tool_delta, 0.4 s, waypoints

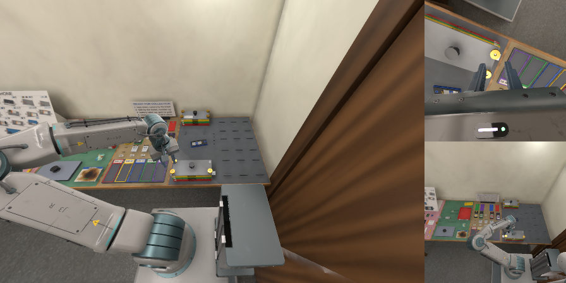R -199 548 371, -1 100 0, -88 -1 -47, 32. Base. Head -91 47. Camera 704, 0 74 68, 100 0 0

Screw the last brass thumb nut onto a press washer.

R500500500 B545499472 E500500
